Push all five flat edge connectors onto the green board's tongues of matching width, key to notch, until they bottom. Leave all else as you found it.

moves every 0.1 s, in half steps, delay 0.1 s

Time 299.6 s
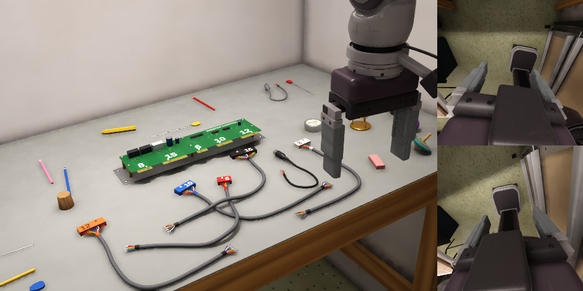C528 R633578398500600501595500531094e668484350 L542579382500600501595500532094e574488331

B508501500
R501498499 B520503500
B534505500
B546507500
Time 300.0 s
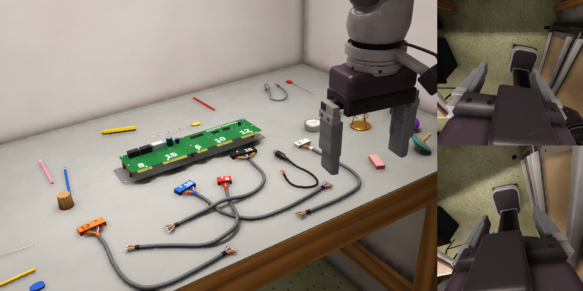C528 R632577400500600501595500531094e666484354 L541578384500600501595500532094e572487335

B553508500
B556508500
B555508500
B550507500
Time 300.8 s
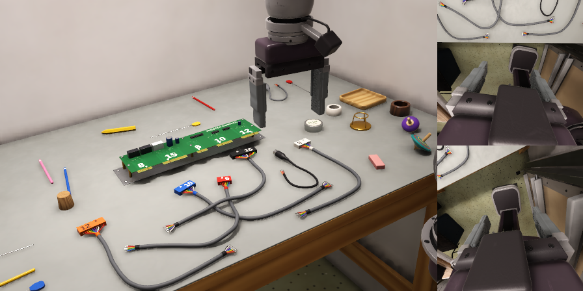C528 R613578439500600500595500531094e648484390 L521579423500600500595500532094e554487371

B501500500
hold
B502501500
B504501500
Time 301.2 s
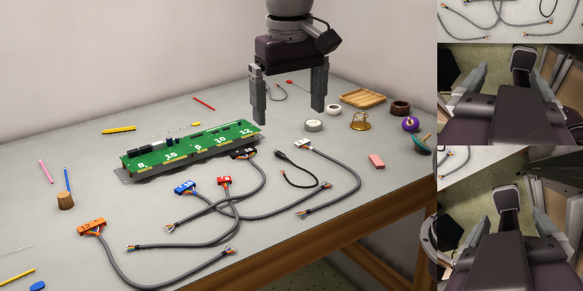C528 R613577438500600501595500531094e648484391 L521578422500600501595500532094e553487372

B505501500
B506501500
B506501500
B507501500
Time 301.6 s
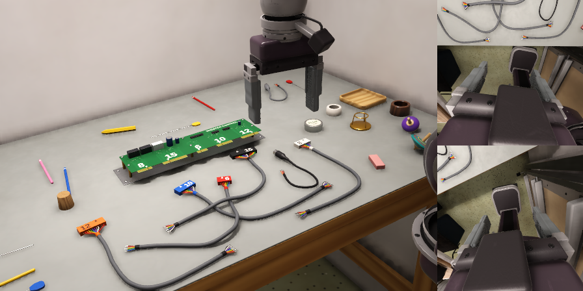C528 R611577441500600501595500531094e646484393 L520579425500600500595500532094e552488374

B508501500
B508501500
B508501500
B509501500
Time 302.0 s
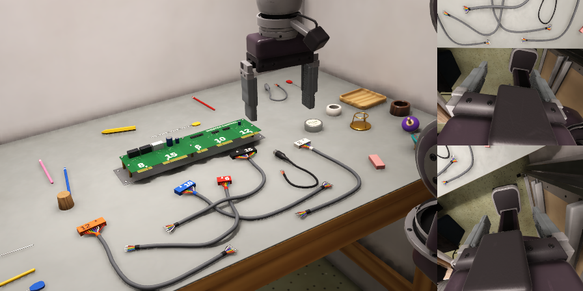C528 R610577444500600501595500531094e645484396 L518579428500600501595500532094e550488377

B510501500
B510501500
B510502500
B511502500
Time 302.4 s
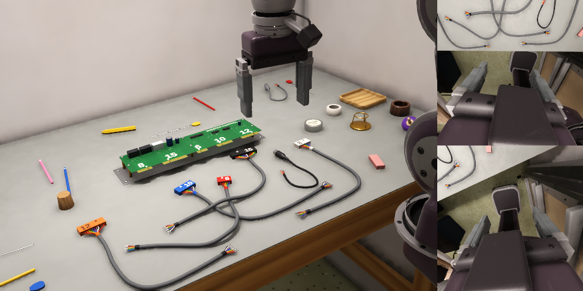C528 R608577448500600501595500531094e643484400 L517579432500600501595500532094e549488381

L500498497 B511501500
B510501500
B510502500
B511502500
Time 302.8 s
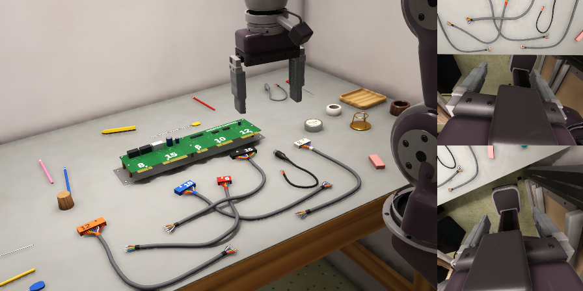C528 R606577452500600501595500531094e641484404 L514579436500600500595500532094e546488385

B510501500
B509501500
B509502500
B509502500
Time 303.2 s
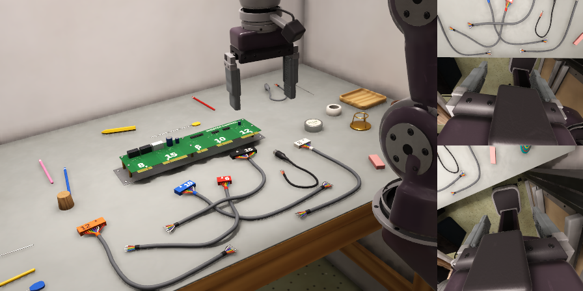C528 R604577456500600501595500531094e639484408 L512579440500600500595500532094e544488389

B509501500
B508501500
B507501500
B507501500
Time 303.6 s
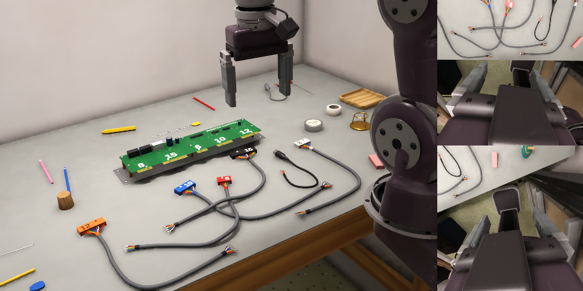C528 R602577459500600501595500531094e637484412 L511579444500600501595500532094e543487392

B506501500
B505501500
B504500500
B503500500
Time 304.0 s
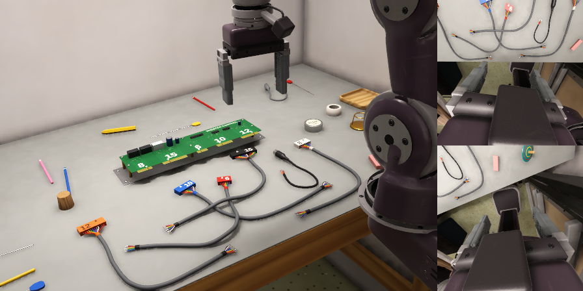C528 R601577462500600501595500531094e636484414 L509579446500600500595500532094e541488395

B502500500
hold
hold
hold
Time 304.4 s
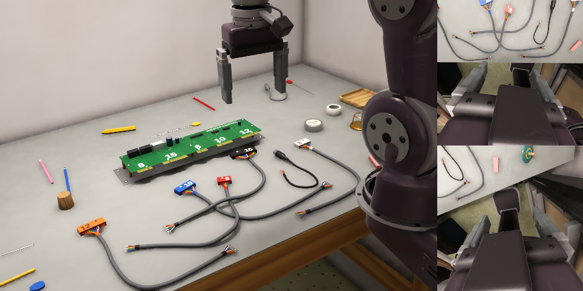C528 R601577463500600501595500531094e636484415 L509579447500600501595500532094e541487396

hold
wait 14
L497506503500498500460
L490516509500496500460
L479530519500492500460
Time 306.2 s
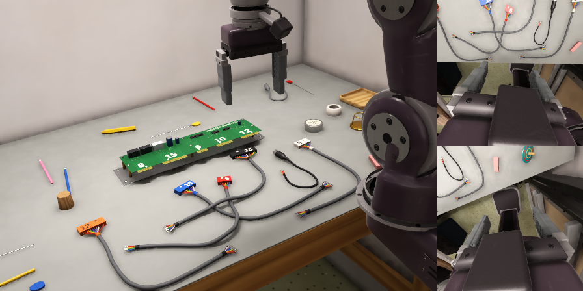C528 R601577463500600501595500531094e636484415 L508580447500600500594500533076e541488396

L469544531501490501460
L459560541501486501460
L451570545501482501478
L449576547501482501500
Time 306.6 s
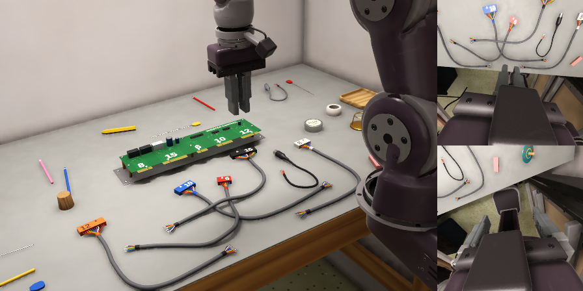C528 R601577463500600501595500531094e636484415 L501591455500600500591500541000e534493406

L447576549503482503500
L448576550503482503500
L450576549503482503500
L447576549503482503500
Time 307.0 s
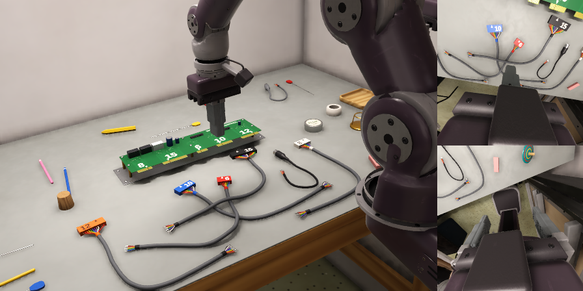C528 R601577463500600501595500531094e636484415 L489608466500600500585500553000e523507420

L449576547504482502500
L456582541504482502500
L465586533503482503500
L481582518503484503500
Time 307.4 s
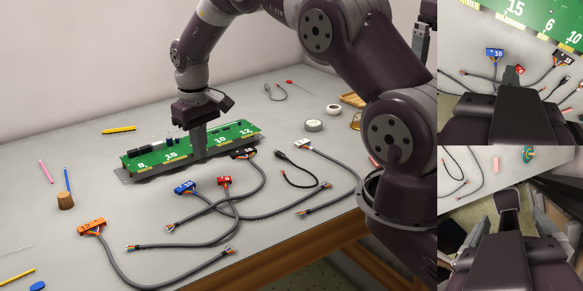C528 R601577463500600501595500531094e636484415 L478626476500600501576500564000e513525430

L495570507503488503500
L500548503503492503500
L500528500
L495512494
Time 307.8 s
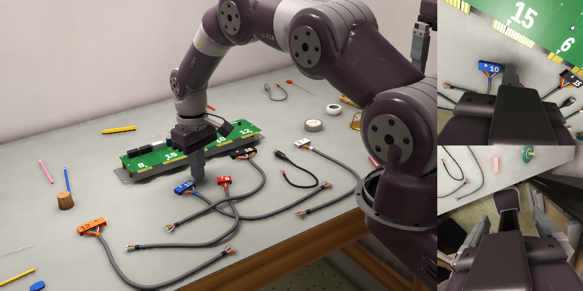C528 R601577463500600501595500531094e636484415 L476640478499600501571500570000e510538434

L491502487
L485498484
L480496481
L478498476
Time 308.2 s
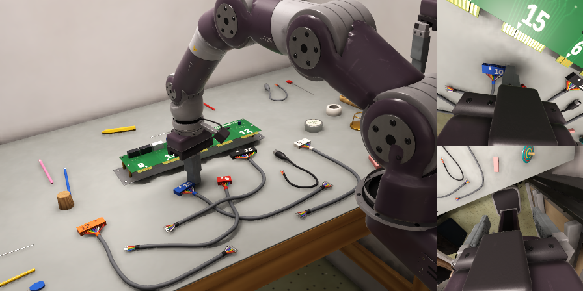C528 R601577463500600501595500531094e636484415 L473641475499600502571500570000e509539433

L480498478
L484496482
L488496487
L495498491
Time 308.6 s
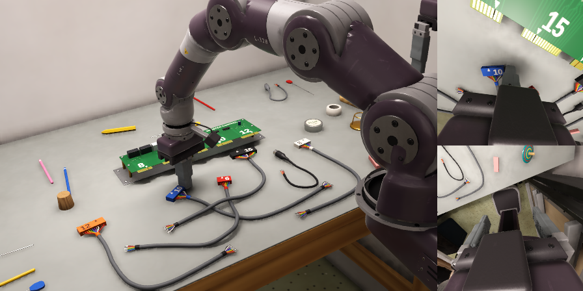C528 R601577463500600501595500531094e636484415 L469641471499600502571500570000e506539431

hold
hold
hold
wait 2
L504494499
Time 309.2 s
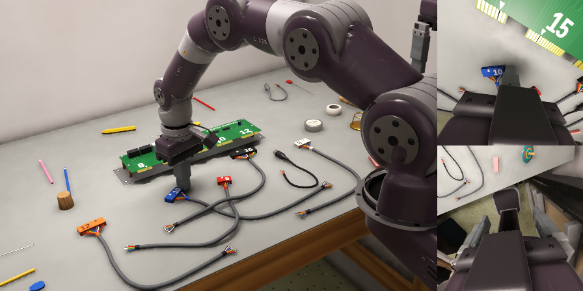C528 R601577463500600501595500531094e636484415 L468641470498600502571500570000e505539430

hold
hold
hold
L501488499
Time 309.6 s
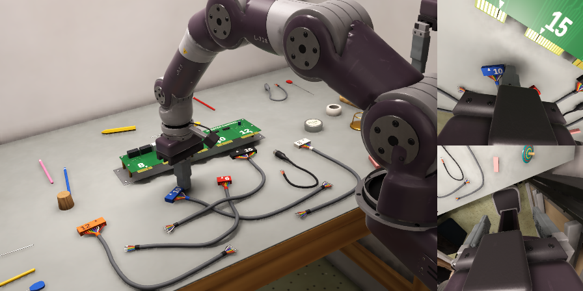C528 R601577463500600501595500531094e636484415 L469641470498600502571500570000e505539430

L501474499
L501454499501504501500
L504442502501508501500
L515444511501510501500
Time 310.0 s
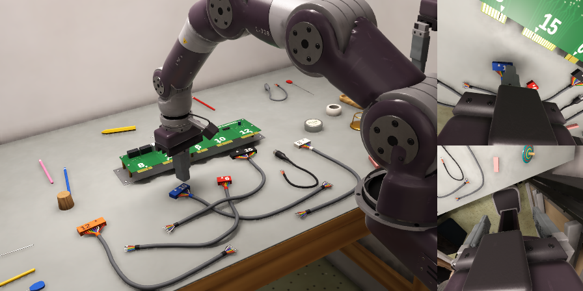C528 R601577463500600501595500531094e636484415 L469634470498600502572500569000e506534429

L530456524503512500540
L551474543504516502540
L567486561506520503540
L578494567506520503540
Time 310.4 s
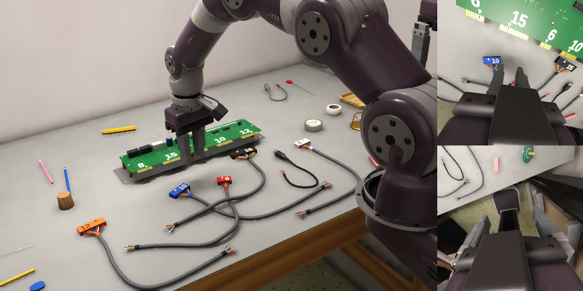C528 R601577463500600501595500531094e636484415 L477626478497600505580500561040e511528430

L581498567506520503540
L582502568506522503514
L578506567506522503500
L568512559504520502500
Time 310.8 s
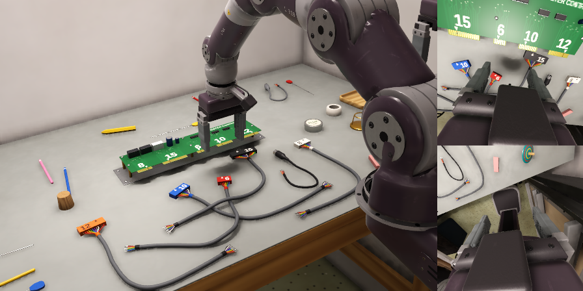C528 R601577463500600501595500531094e636484415 L494626493495599509588500547082e522529437

L556516549504516502500
L537514531504510502500
L522508518503506500500
L511502506
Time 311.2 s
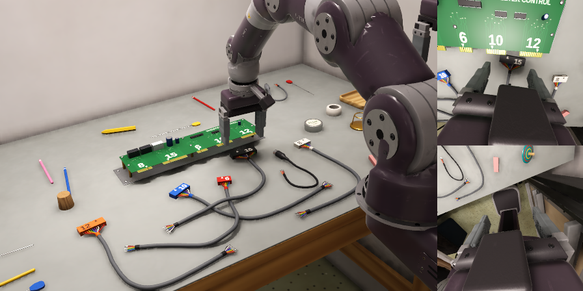C528 R601577463500600501595500531094e636484415 L504629503495599512593501538082e529534442

hold
hold
hold
hold
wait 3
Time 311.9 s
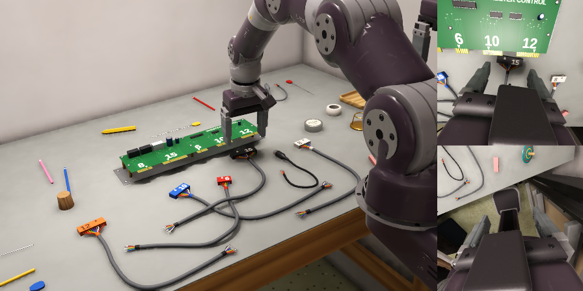C528 R601577463500600501595500531094e636484415 L505630503495599512593500537082e529534443

L500500497
hold
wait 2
L500488497
L495478494501500501480
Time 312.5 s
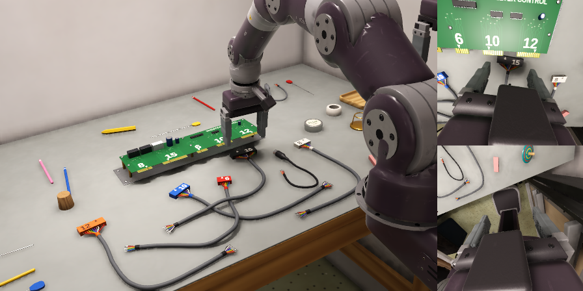C528 R601577463500600501595500531094e636484415 L505630503495599512593500537082e529534443

L480476478501496501500
L462480462500488500500
L444488445500480500500
L431496433500474500500
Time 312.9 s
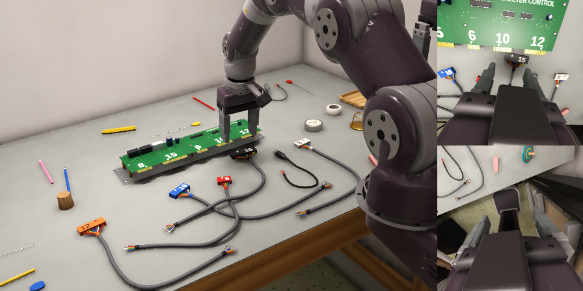C528 R601577463500600501595500531094e636484415 L500626499494599513591500541062e527530440

L427498426500470500500
L425498425500468500500
L424502426500470500500
L425508428499470501500
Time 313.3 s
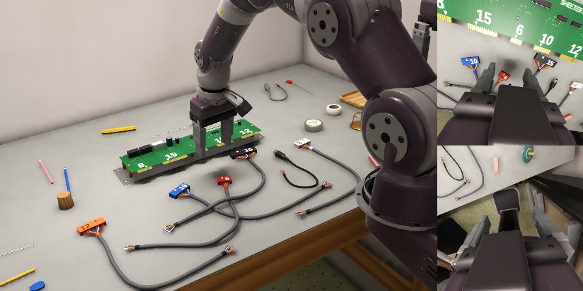C528 R601577463500600501595500531094e636484415 L484626483492599512580499560062e518525432

L435514435499472501500
L450518448500478500500
L466516463500484500500
L481508479500490503500
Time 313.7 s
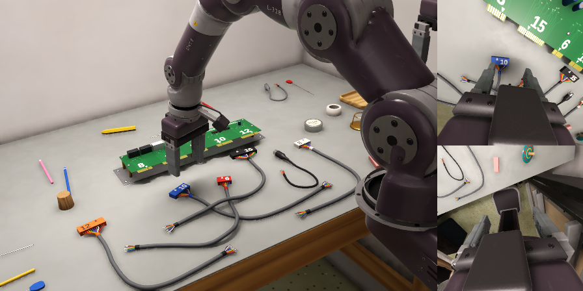C528 R601577463500600501595500531094e636484415 L470629470490599510567499575062e510525426

L493502490
L500498497
hold
hold
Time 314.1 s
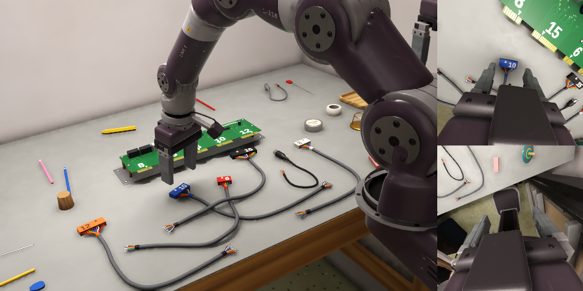C528 R601577463500600501595500531094e636484415 L467630467489599510563500578062e508526425

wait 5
L501504499
L502512496
L500524494499500499500
L500532494
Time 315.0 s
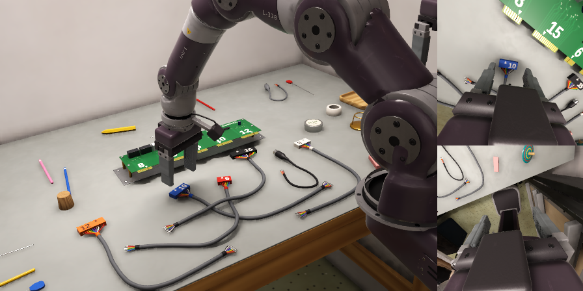C528 R601577463500600501595500531094e636484415 L467632467489599510563500577062e508527425

L502534496
L503530497
L503522497
L501512499
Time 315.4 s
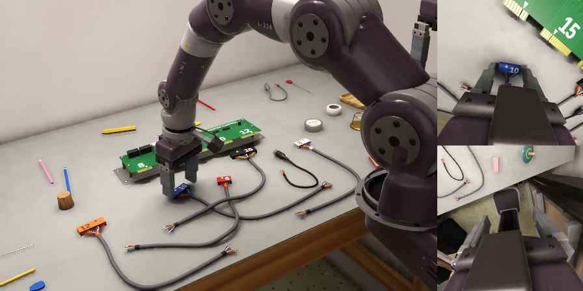C528 R601577463500600501595500531094e636484415 L467640466490599509563500577062e506533427

L501506499
hold
hold
L503496500500500500460
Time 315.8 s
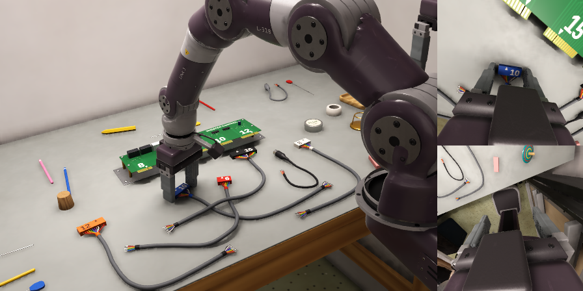C528 R601577463500600501595500531094e636484415 L466642466490599509563500577062e506534427

L503496500500500500460
L501498499500500500460
L501498499500500500490
L501498499500500500490
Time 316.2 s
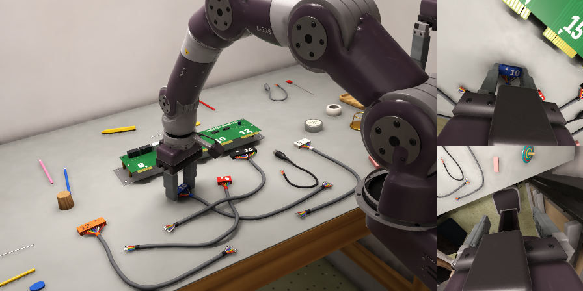C528 R601577463500600501595500531094e636484415 L466642466490599509563500577047e506534427

L503496497500500500490
hold
L501498499
hold
hold
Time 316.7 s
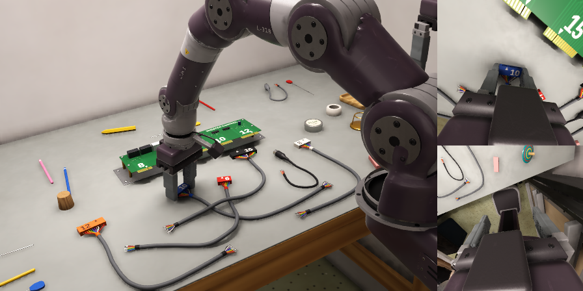C528 R601577463500600501595500531094e636484415 L467642466490599509563500577047e506534427

hold
L496494496
L489490491500498500500
L475490482500496500500
L464492473499496501500
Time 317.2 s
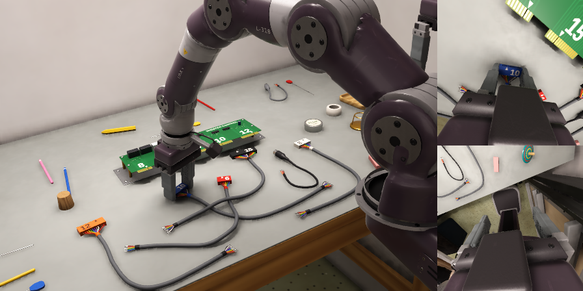C528 R601577463500600501595500531094e636484415 L465641465490599509563500578047e505534426

L460496471500496503500
L460500471501494501500
L470502479
L482504487500498500525
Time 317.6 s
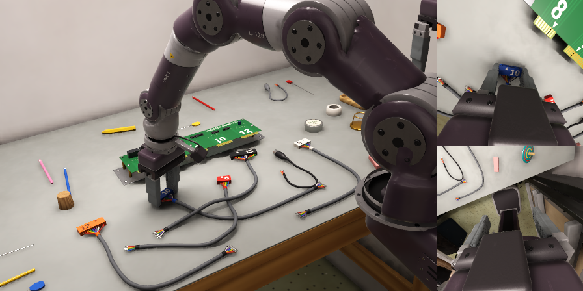C528 R601577463500600501595500531094e636484415 L457641459489599508560500580047e500535422

hold
hold
hold
hold
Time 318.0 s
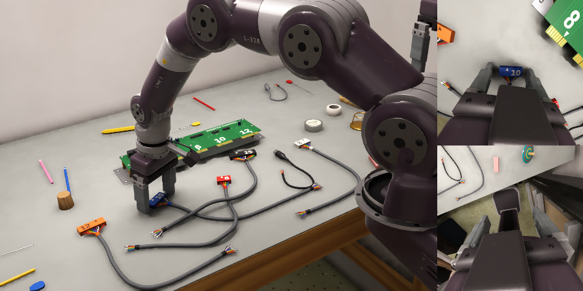C528 R601577463500600501595500531094e636484415 L454641458489599508559500581072e499536422

hold
L501490499
L501476499
L501456499499504501500
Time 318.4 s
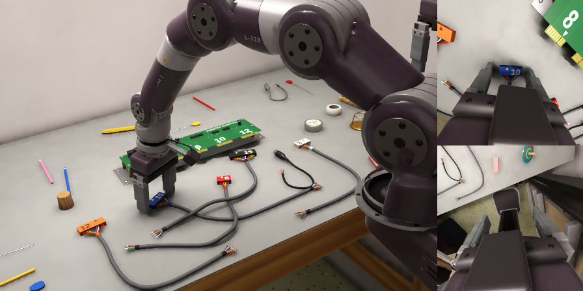C528 R601577463500600501595500531094e636484415 L454640458489599508559500581072e499536421

L504442502499510501500
L512442508500514500500
L523452517500516500510
L542468534499520499500
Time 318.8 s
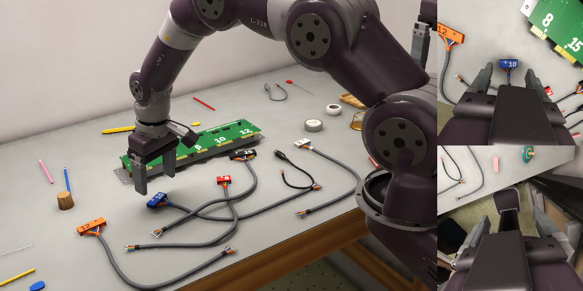C528 R601577463500600501595500531094e636484415 L456629459489599509565500576077e502528420

L560482551499524499500
L571492560500526500500
L578496564500528500500
L581498564499528499500
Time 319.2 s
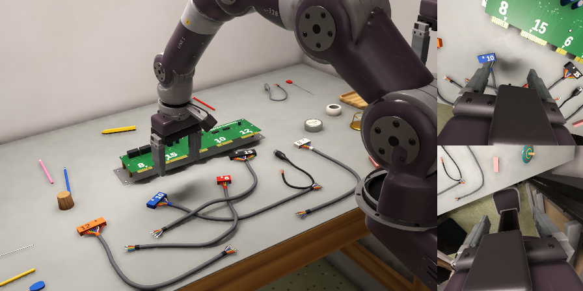C528 R601577463500600501595500531094e636484415 L469626471491599510578501562082e509525425

L581498564500528497500
L579500566501528499500
L581502567501528499500
L579506566501528499500
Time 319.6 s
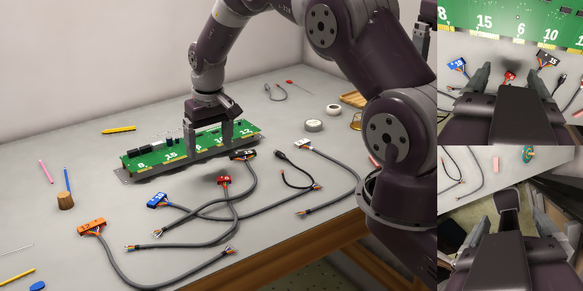C528 R601577463500600501595500531094e636484415 L486626486494599511590501544082e518526432

L575512561501528499500
L566516554500524500500
L553516543500520500500
L536512530501514499500
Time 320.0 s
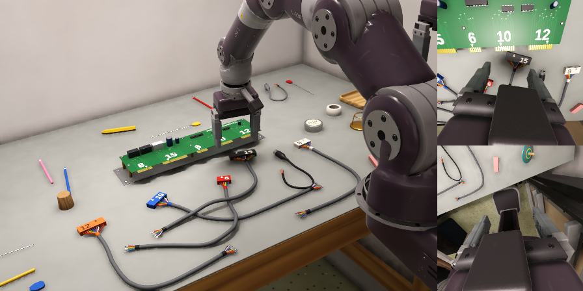C528 R601577463500600501595500531094e636484415 L501629499496599511597501526082e526531440

L521508516501508499500
L510504505
L504500502503502500500
hold
